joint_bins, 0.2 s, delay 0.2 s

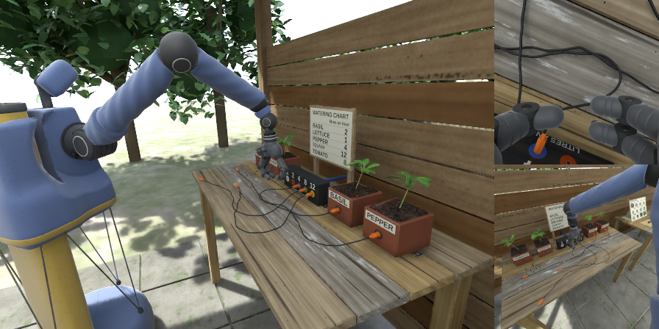R joints 3 124 -31 100 -59 24 31, 458 -872 91, -3 -7 -100, 40 91 -8, 26, tips 0 -25 159, 15 23 160, -15 24 160. Torso joints 547. Base. Camera -628 -1304 524, 85 44 -29, 44 -89 -7

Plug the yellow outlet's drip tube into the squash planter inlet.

127 130 133 139 131 126 113 43 128 128 128 128 128 128 128 128 128 128 128 128 128
